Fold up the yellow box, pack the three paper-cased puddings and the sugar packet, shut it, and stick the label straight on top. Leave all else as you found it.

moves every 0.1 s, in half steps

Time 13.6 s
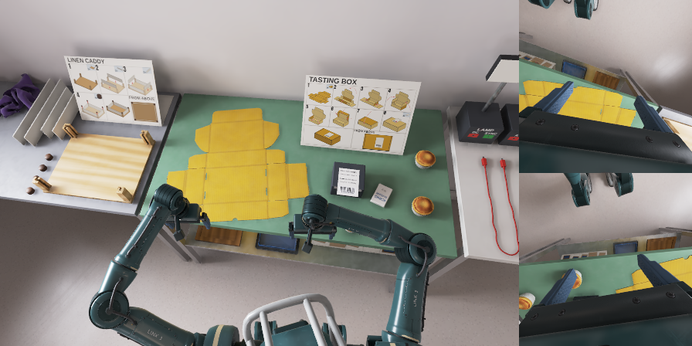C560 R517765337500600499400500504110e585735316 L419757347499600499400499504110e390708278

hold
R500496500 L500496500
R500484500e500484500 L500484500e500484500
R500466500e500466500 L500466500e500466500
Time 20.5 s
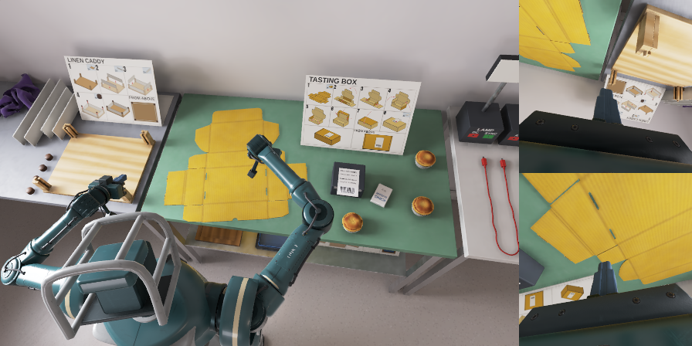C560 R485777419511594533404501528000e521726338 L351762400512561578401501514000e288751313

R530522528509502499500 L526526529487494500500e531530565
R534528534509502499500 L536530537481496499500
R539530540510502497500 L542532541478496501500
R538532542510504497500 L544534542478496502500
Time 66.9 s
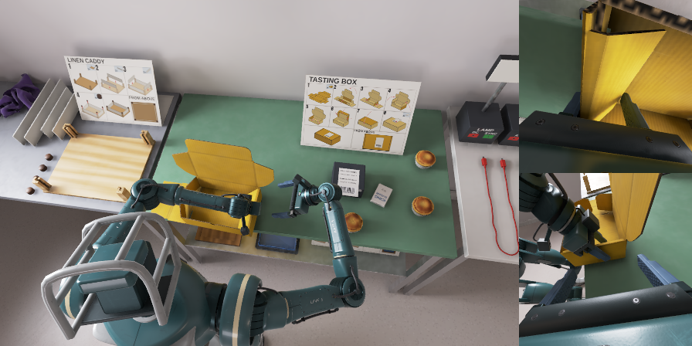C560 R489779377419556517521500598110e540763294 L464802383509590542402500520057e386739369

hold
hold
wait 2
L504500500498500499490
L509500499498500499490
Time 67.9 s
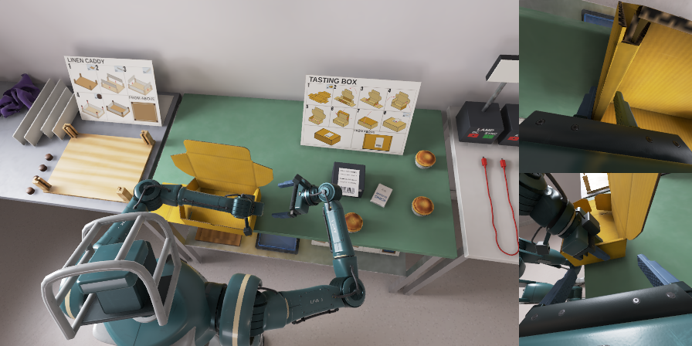C560 R489779377419556517521500598110e540763294 L466802383508591541402500521030e388739367

L507500498500500500490
L504500500501500498490
L502500501499500497490
L500500500500500496490
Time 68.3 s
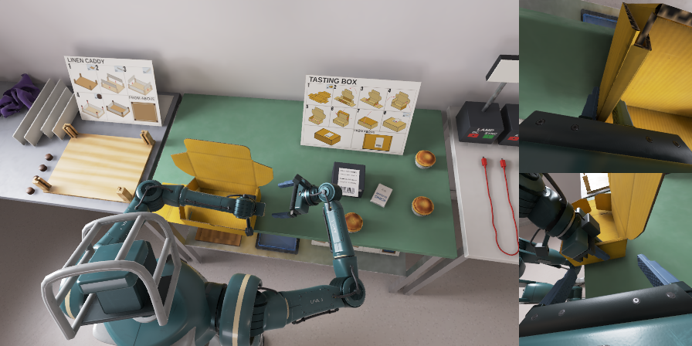C560 R490779377419556517521500598110e540763294 L467801382507591541402498521021e390738367

L500502500500500496490
L500502500500500496490
L502502501500498496492
L500502500499498497494
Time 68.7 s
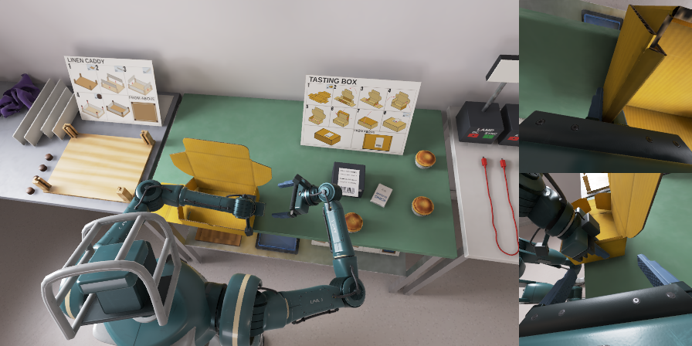C560 R489779377419556517521500598110e540763294 L467802382508591542402499521010e389739367

L500502500501500498495
L500502500501500498495
hold
hold
L500506500500500500508
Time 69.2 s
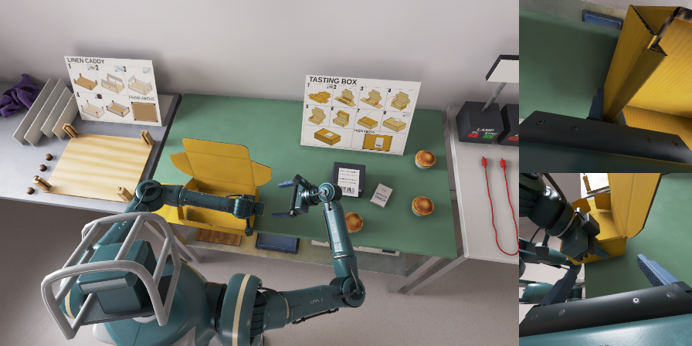C560 R489779377419556517521500598110e540763294 L467802382508591542402500521009e389739367

L499512502
R500500500 L499518502
L500522500
L500522500
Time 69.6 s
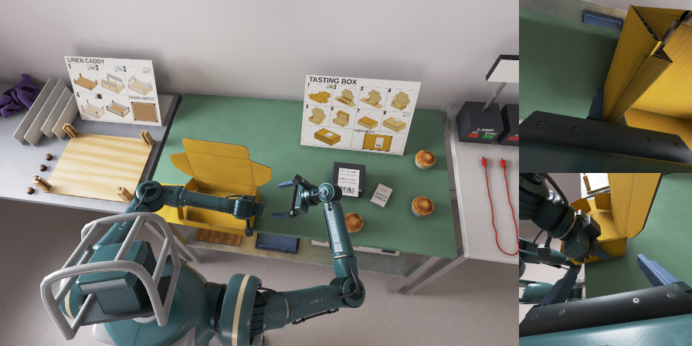C560 R489779377419556517521500598110e540763294 L467803382509591542402500521010e389740367

L500524500
hold
hold
hold
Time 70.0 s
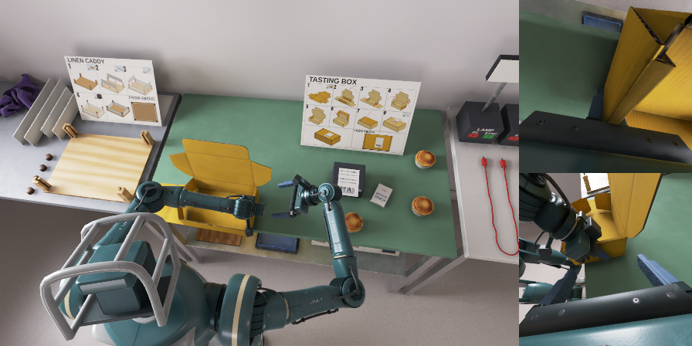C560 R489779377419556517521500598110e540763294 L467804382508591541402500521009e389740367

L502508501
L503498499
L501496496503498499500
L498496493501496498500
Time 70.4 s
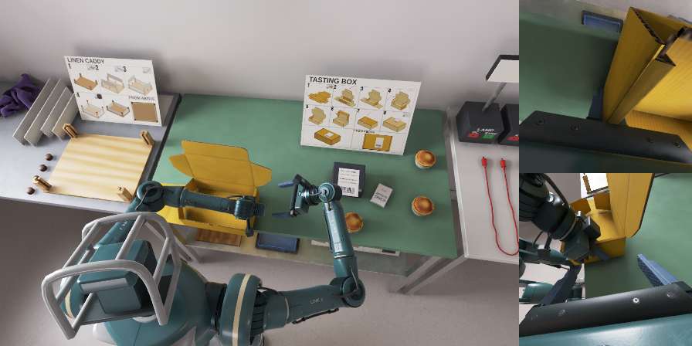C560 R489779377419556517521500598110e540763294 L467803382508591541402499520009e390740367

L496498492501494498500
L496500492500494500500
L498500495500496500500
L499500497
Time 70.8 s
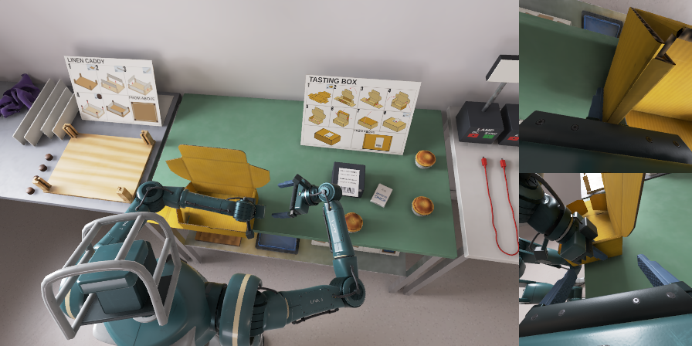C560 R489779377419556517521500598110e540763294 L467803380507591542401500517009e390740367

hold
hold
R500500500500500500460 L500500500500500500519
R500500500500500500460
